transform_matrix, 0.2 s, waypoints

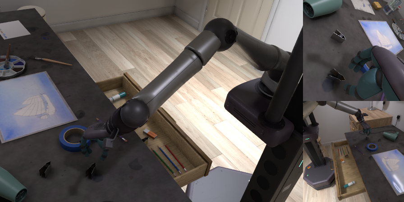R 156 698 847, 0 -1 -100, 81 59 0, 33, tips 15 23 124, 24 71 125, 7 71 126, -10 40 66, -21 40 59. Camera -483 997 1628, 62 -48 -62, -54 -84 11
matrix: -0.585 0.811 0.004 0.156 0.811 0.585 -0.006 0.698 -0.007 0.000 -1.000 0.847; gripper: 0.033; thumb: 0.015 0.023 0.124; index: 0.024 0.071 0.125; middle: 0.007 0.071 0.126; ring: -0.010 0.040 0.066; little: -0.021 0.040 0.059

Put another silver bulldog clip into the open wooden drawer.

matrix: -0.585 0.811 0.004 0.156 0.811 0.585 0.000 0.700 -0.003 0.003 -1.000 0.847; index: 0.024 0.070 0.125; little: -0.021 0.039 0.059
